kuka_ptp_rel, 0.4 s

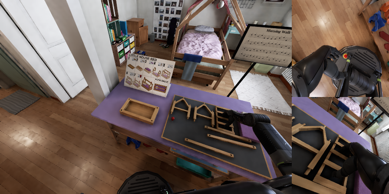R joints -10 51 14 78 50 -46 15, 382 -610 785, 6 10 -99, 87 -49 0, 80, tips 15 -1 125, 21 94 125, 4 94 125, -12 95 122, -27 93 108. L joints -33 19 -3 71 56 -31 36, 69 258 510, -6 -76 -65, -42 -57 71, 60, tips 15 -9 124, 21 -84 126, 4 -84 125, -12 -85 122, -28 -87 109. Torso joints 344. Base. Head -8 46. Camera 72 -13 1437, 68 -10 -73, -14 -99 0

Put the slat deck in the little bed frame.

R: GRIP(51.8)
R: SET_thumb({thumb_x 2.6, thumb_y 15.4, thumb_z 0.0})
R: SET_index({index_x 0.0, index_y -16.0, index_z 0.2})
R: SET_ring({ring_x 0.0, ring_y -12.0, ring_z 0.0})
L: GRIP(60.4)
